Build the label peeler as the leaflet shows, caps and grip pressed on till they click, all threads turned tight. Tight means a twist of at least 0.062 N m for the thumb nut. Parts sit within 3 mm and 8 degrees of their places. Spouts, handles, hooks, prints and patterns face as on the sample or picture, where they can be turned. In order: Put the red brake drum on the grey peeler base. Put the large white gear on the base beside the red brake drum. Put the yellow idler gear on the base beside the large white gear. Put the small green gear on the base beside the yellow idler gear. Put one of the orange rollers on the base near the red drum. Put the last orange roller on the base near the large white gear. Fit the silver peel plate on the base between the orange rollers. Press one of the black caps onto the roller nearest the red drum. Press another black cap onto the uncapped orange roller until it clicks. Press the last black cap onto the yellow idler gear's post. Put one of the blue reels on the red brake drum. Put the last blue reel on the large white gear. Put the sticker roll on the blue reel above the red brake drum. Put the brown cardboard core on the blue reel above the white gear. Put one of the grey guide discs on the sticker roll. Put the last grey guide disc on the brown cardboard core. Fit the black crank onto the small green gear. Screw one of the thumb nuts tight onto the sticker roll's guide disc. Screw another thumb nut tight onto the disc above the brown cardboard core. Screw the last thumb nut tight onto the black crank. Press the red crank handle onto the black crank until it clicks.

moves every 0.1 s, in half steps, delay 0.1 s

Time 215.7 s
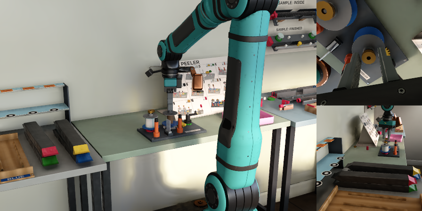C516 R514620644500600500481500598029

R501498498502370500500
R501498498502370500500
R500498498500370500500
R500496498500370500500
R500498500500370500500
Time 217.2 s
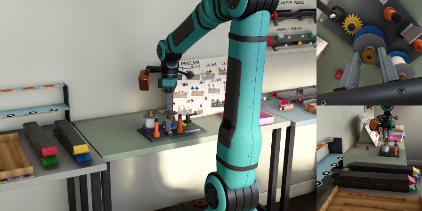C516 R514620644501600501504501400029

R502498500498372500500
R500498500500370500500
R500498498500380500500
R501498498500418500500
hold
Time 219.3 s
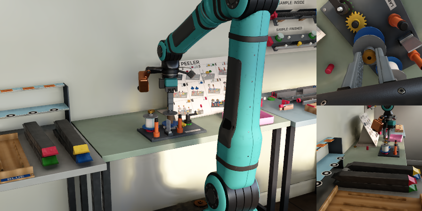C516 R514620644500600500487500401021

R498498500500632502500
R498498500502632501500
R498498500502632501500
R498498500502632500500
R498498500502632500500
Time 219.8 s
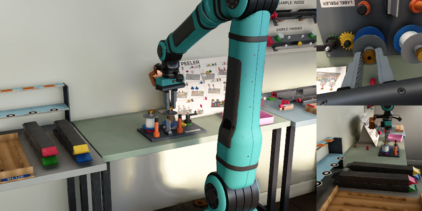C516 R514620644500600500410500457021

R498498500502630500500
R500498500502630501500
R500498500502632501500
R500498500502632500500
R500498500500632500500
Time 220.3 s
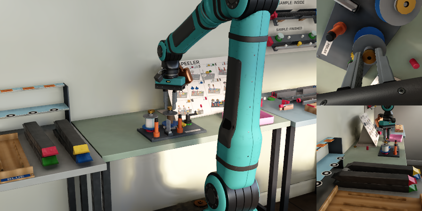C516 R514620644500600500415500553021

R500498500500630500500
R500498500500632500500
R500498500502632500500
R500498500502632500500
R500498500500630500500
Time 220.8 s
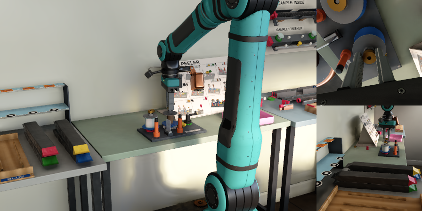C516 R514620644500600500488500599021

R500498500500630502500
R500496500500630502500
R500496500502620501500
R500496498500582500500
hold
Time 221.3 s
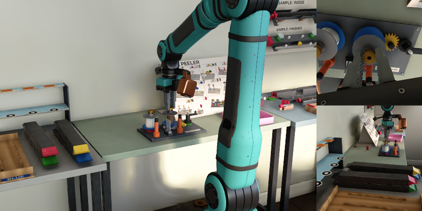C516 R514620644500600500578500563021

R500496498500510500500
hold
hold
R500496498500500500510
R500496498500500500508
hold
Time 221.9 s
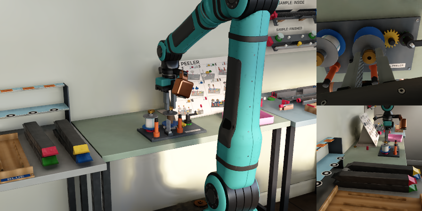C516 R514620644500600500581500559031

hold
R502500500500490500500
R502498500500450500500
R502498500500408500500
R501498498500380500500
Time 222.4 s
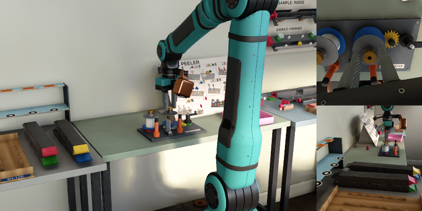C516 R514620644500600500576500565029

R501498498500372500500
R500498498500370500500
R500498498500368500500
R500498498500368500500
R501498498502370500500
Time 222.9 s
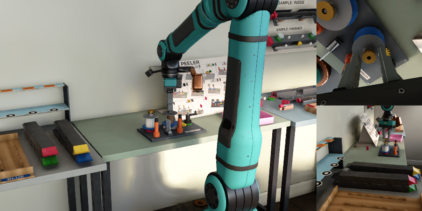C516 R514620644500600500480500598029

R501498498502370500500
R501498498500370500500
R500498500500370500500
R500498500500370500500
R500498500500370500500
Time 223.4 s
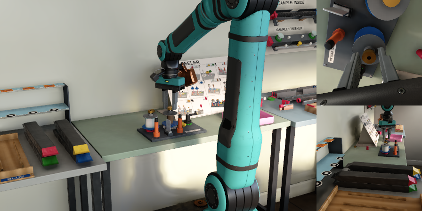C516 R514620644500600500411500546029

R501498498500370500500
R501498498500370500500
R501498498500370500500
R501496498500368500500
R500498500500368500500
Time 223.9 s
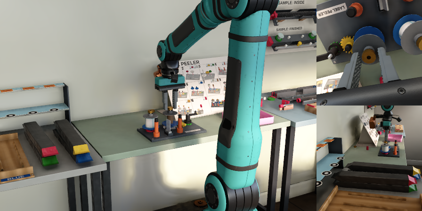C516 R514620644501600500413501450029

R500498500500370500500
R500498500500370500500
R501498498498370500500
R501498498498370500500
R501498498498370500500
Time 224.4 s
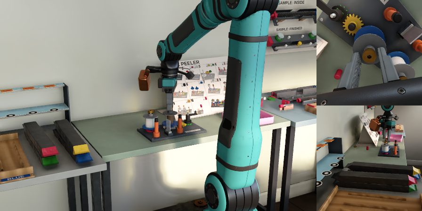C516 R514620644500600501505501400029

R500498500500370500500
R502498500500370500500
R502498500500370500500
R501498498500370500500
R500498498500380498500
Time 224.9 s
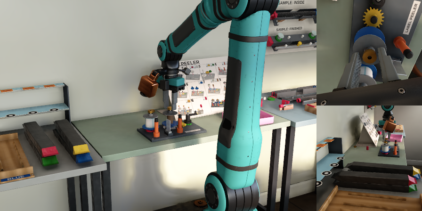C516 R514620644500600501587500450029

R500498498500418498500
R500498500500460498500
hold
hold
R501498498500500500486
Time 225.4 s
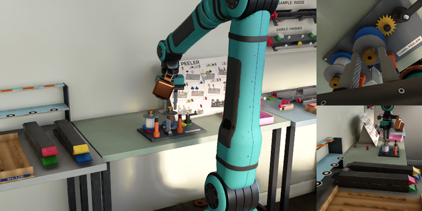C516 R514620644500600500600500495029

hold
hold
hold
hold
R500498498500530502492
R500498498500574502500
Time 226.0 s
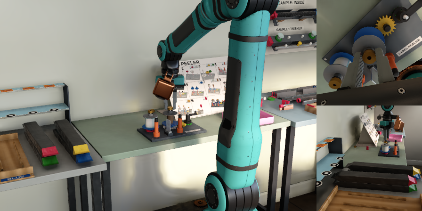C516 R514620644501600500600499495021

R500498498500614502500
R500498498500630502500
R500498498500634502500
R500498498500636502500
R500498498500636502500
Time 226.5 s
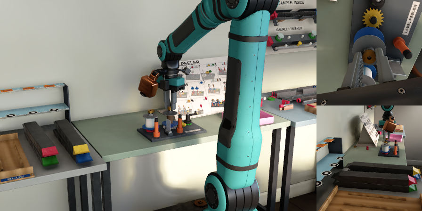C516 R514620644501600500568500427021

R500498498502636501500
R500498498502636501500
R500498498502636501500
R500498498502636501500
R500498498502636501500
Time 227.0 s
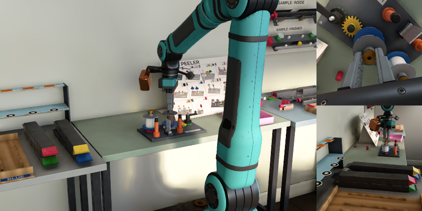C516 R514620644500600500462500408021

R500498500502636500500
R500498500502636500500
R500498500500636500500
R500498500502634500500
R500498500502634500500
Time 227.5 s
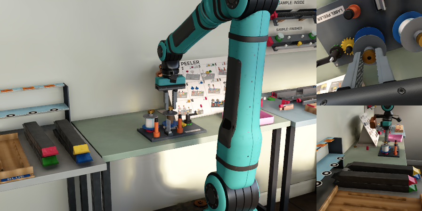C516 R514620644500600500401500486021

R500498500502634500500
R500498500500636500500
R500498500500636500500
R500498500500636500500
R502498500500636500500
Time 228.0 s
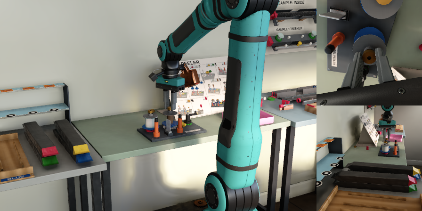C516 R514620644500600500437500578021

R502498500500620500500
R502498500500596500500
R501498498500576500500
R500498498500566500500
R500498498500564500500
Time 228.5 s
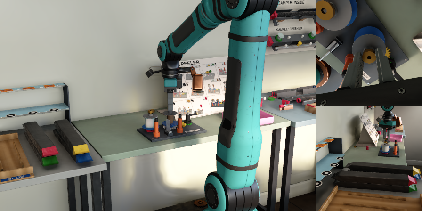C516 R514620644500600500511500599022

R500498498500564500500
R502498500500550500500
R501498498500530500500
hold
hold
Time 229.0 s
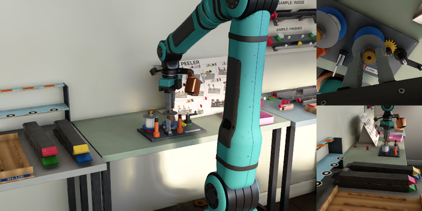C516 R514620644500600500546500589021

hold
R500498498500502500514
hold
hold
hold
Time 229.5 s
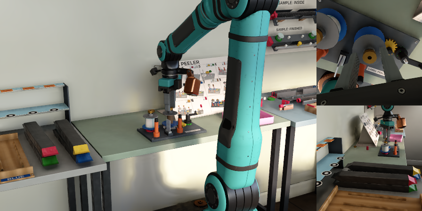C516 R514620644500600500547500588035

R502496500
hold
R502494500500498500500
R501482498500496502500
R501468496500488502500
R502458491501468504500
R501460487501444504500
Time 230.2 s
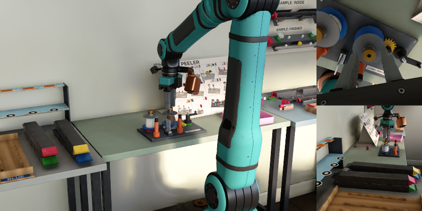C516 R514618644500600500545500589035

R501468487501424506500
R500474485501414506500
R501480487501412506500
R499484490500410506500
R498486492500410506500
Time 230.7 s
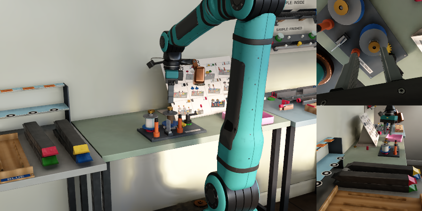C516 R514611641495600499486500599035

R497488495498410507500
R495490497497410505500
R494492500495410505500
R492494502495410503500
R491492506493410504500
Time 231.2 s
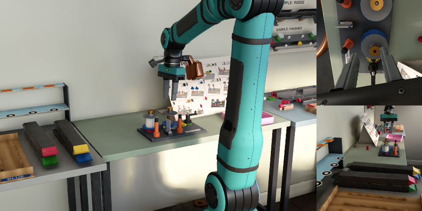C516 R513609641494600493426500567035

R492492508495410503500
R491494513493410504500
R491494515492410502500
R490492517492410500500
R489492521494412500500
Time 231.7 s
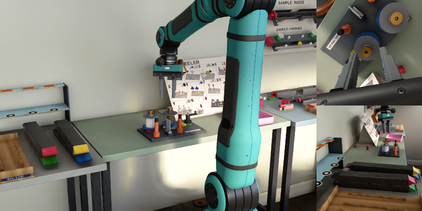C516 R511608643499599485401500511035

R488490524494412500500
R487492528493410498500
R486492533493410496500
R485494537495410495500
R483492539495410495500
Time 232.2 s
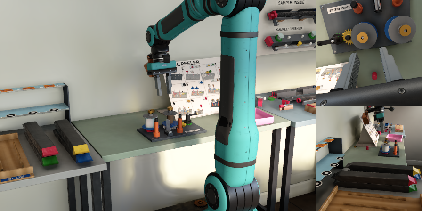C516 R508607649512598483416501445035

R482492542497410495500
R479492547497410495500
R478492551499412494500
R477492555498412492500
R474492558498410492500
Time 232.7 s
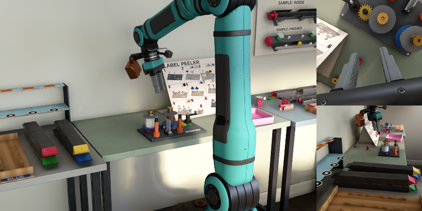C516 R503605660526597494477501403035

R472494561500410494500
R469496564500410494500
R467498566502410493500
R465504571504410493500
R461512574505410495500
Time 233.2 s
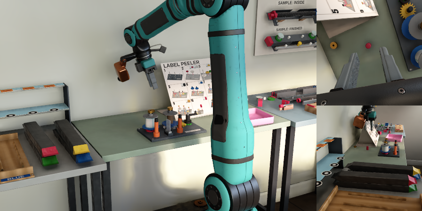C516 R497605673529595512538500408035

R458522577505410497500
R462536578505412497500
R477562578507416496500
R497586575505428497500
R519598557504450499500
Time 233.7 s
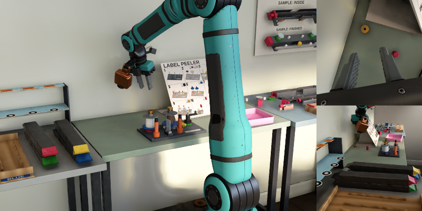C516 R488611690518593531588500452035

R532596535502474501500
R535572514
R526548504
R515522500
hold
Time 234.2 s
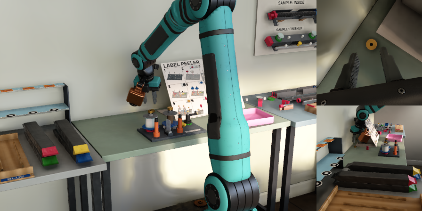C516 R493630698510593536596500473035

hold
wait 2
R502498500
R503506503
R504518507
R505534513
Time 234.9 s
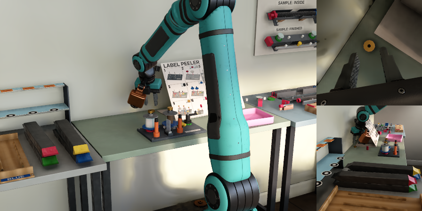C516 R494632699510593536596500473035

R506542515
R506538515
R505528511
hold
hold
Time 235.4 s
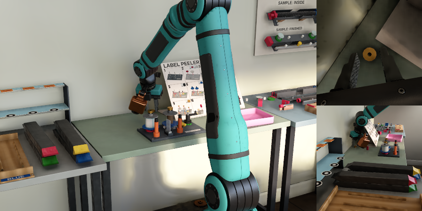C516 R495640702510593536596500473035

R502500500
hold
hold
hold
R501496498500500500480
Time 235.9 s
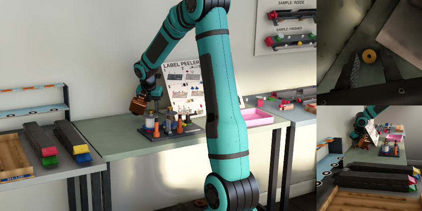C516 R495640702510593536596500473035

hold
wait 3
R502498500500500500492
R501496498
R497484495
R491468490
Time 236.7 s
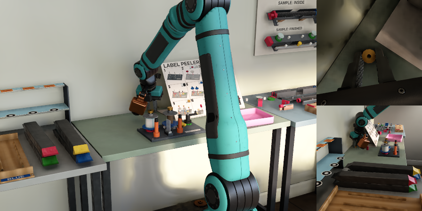C516 R495640702510593536596500473021

R480436478
R471408468
R473380459502498500500
R486372452
R519384439500492500500
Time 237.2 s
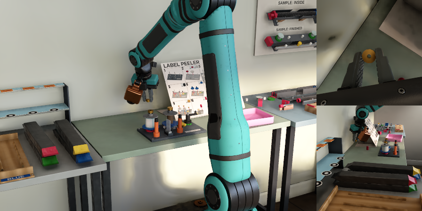C516 R490623696510593537596500473021

R554408422500488500500
R586452408500484500500
R598490398500484500500
R602520397500484500500
R604534399498482500500
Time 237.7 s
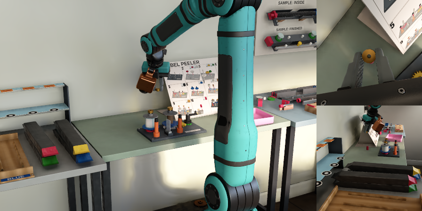C516 R504610678506592538599500483021

R605538401498482500500
R603538403500482498500
R596538415500484498500
R583536429500486498500
R558532454
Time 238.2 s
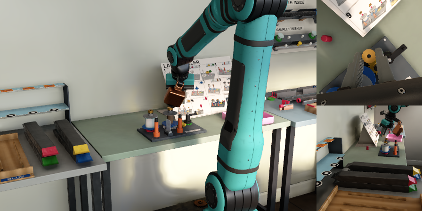C516 R528620656501593538600500498021

R535524475500496500500
R516514490500498500500
hold
hold
hold
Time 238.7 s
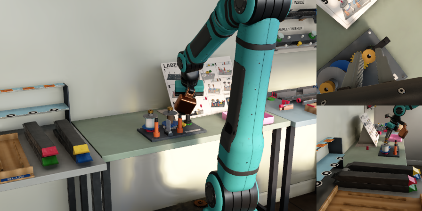C516 R532623653500593538600500500021

R500502500
R500506500
R500512500
R500512498
R500512498
R501510498
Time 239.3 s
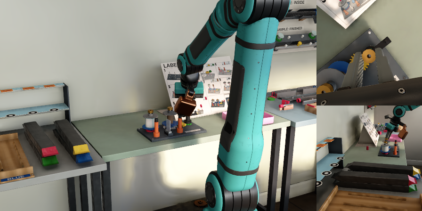C516 R532626653500593538600500500021

hold
R500502498
hold
hold
R500500498500500500510
hold
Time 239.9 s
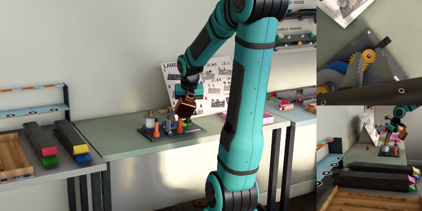C516 R532627653500593538600500500025

hold
hold
R500498500496500501500
R500498500492500500500
R500500500480500501500
R500500498467500500500
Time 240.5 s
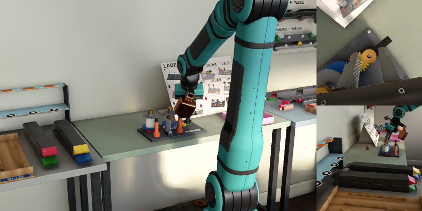C516 R532627653500594535600500500031

R500500498457500501500
R500498498454500499500
R501498498461500500500
R501498498471500499500
R501498498482500501500
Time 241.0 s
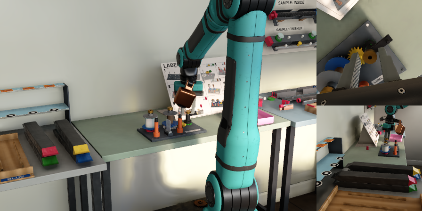C516 R532627653500600506600500500031

hold
hold
hold
R500500498500500500484
R500500500500508500500
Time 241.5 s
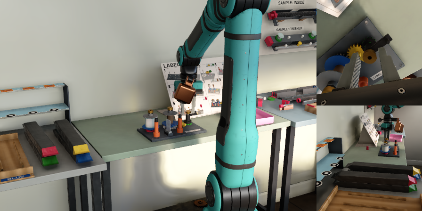C516 R532627653500600500600500500031

R502500500500546500500
R501500498502590500500
R501500498502624500500
R503500497500634500492
R503500497500636500500
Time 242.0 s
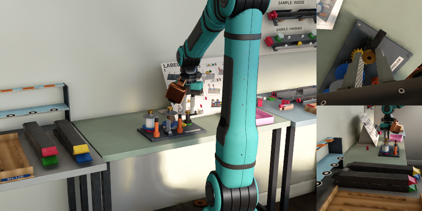C516 R533627653500600501586500449021

R503500495500636500500
R503500495500638500500
R502500493500636500500
R502500493500636500500
R502500491500636500500
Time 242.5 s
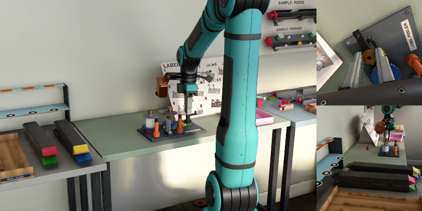C516 R533627653500600500500500400021

R502500491500636500500
R502500491500636500500
R501500489500636500500
R499500490500636500500
R499500490498636500500
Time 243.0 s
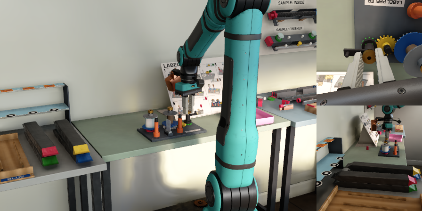C516 R533627653500600501414500450021

R498500490498636500500
R498500490498638500500
R498500492498636500500
R496498493496636501500
R496498493496636501500
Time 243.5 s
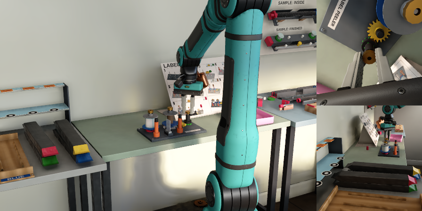C516 R532627653500600502408499540021

R497498495497636503500
R497498495499636502500
R497498495499636502500
R497498497499632502500
R497498497499606502500
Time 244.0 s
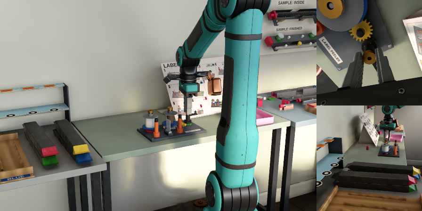C516 R532627653501600501498499600021

R497498497499576502500
R497498497499554502500
R497498497499546502500
R497498497499544502500
R497498497499546502500
